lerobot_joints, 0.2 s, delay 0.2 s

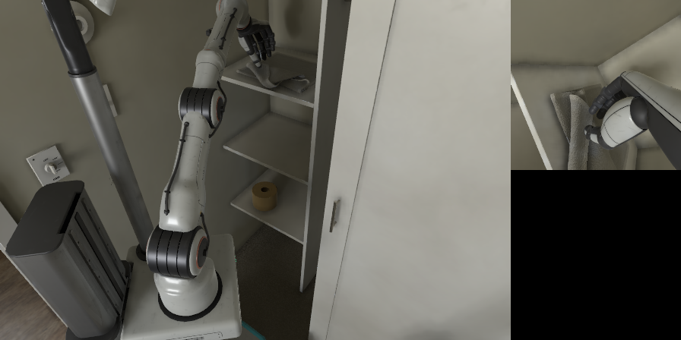R joints -72 47 29 -32 68 -24, 364 792 1291, 33 6 -94, 25 96 15, 26, tips 22 42 176, 30 89 178, 6 90 178, -18 91 172, -39 93 155. Torso joints 577. Camera 206 -502 1798, 7 77 -64, 99 -13 -4
{"j1.pos": -72.2, "j2.pos": 46.6, "j3.pos": 29.1, "j4.pos": -32.3, "j5.pos": 67.6, "j6.pos": -23.9, "grip.pos": 19, "thumb_x.pos": 21.7, "thumb_y.pos": 42.2, "thumb_z.pos": 176.4, "index_x.pos": 30.0, "index_y.pos": 89.5, "index_z.pos": 178.2, "middle_x.pos": 5.8, "middle_y.pos": 90.2, "middle_z.pos": 178.2, "ring_x.pos": -17.9, "ring_y.pos": 90.6, "ring_z.pos": 172.2, "little_x.pos": -39.1, "little_y.pos": 93.4, "little_z.pos": 155.1, "t1.pos": 577.4}

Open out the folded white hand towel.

{"j1.pos": -71.2, "j2.pos": 44.6, "j3.pos": 37.0, "j4.pos": -27.3, "j5.pos": 58.6, "j6.pos": -26.3, "grip.pos": 20, "thumb_x.pos": 21.6, "thumb_y.pos": 41.9, "thumb_z.pos": 176.5, "index_x.pos": 30.1, "index_y.pos": 89.3, "index_z.pos": 177.8, "middle_x.pos": 5.7, "middle_y.pos": 90.7, "middle_z.pos": 178.3, "ring_x.pos": -17.2, "ring_y.pos": 89.9, "ring_z.pos": 172.1, "little_x.pos": -39.1, "little_y.pos": 93.5, "little_z.pos": 155.1, "t1.pos": 577.4}
